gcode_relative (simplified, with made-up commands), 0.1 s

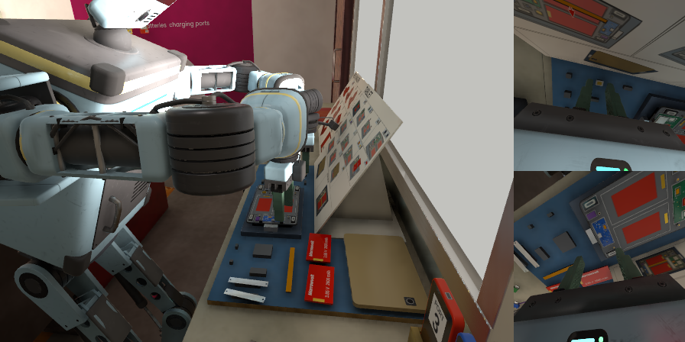R 438 -14 85, 1 1 -100, 22 98 1, 58. L 480 318 43, 0 0 -100, 0 -100 0, 24. Base. Camera 491 -656 460, -16 90 -40, 99 15 -4

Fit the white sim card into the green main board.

T1 G91 G1 X5.9 Y-13.4 Z-2.2 A-0.2 B0.1 C-8.6 S58.0
